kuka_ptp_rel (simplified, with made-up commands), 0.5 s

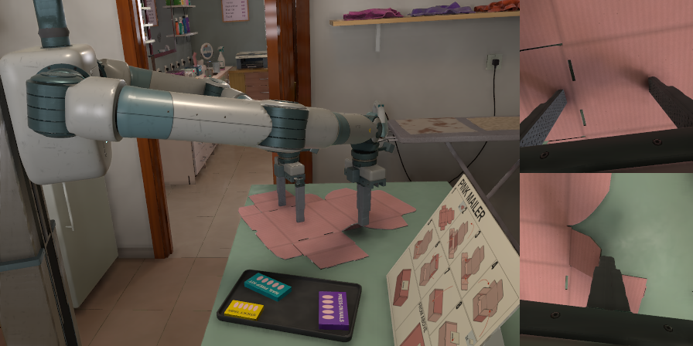R joints 81 14 -97 52 88 -77 32, 769 -140 58, 0 -1 -100, 10 -99 1, 0. L joints 75 23 -96 85 77 -77 70, 636 95 15, 0 0 -100, 10 -99 0, 128. Torso joints 794. Base. Camera 228 -1166 610, 23 92 -33, 96 -26 -6

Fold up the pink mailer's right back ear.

R: PTP_REL {A1 -3.18, A2 -0.43, A3 0.37, A4 -4.00, A5 -1.21, A6 2.43, A7 -3.22}
L: PTP_REL {A1 0.00, A2 0.04, A3 -0.01, A4 0.11, A5 -0.04, A6 0.01, A7 0.07}
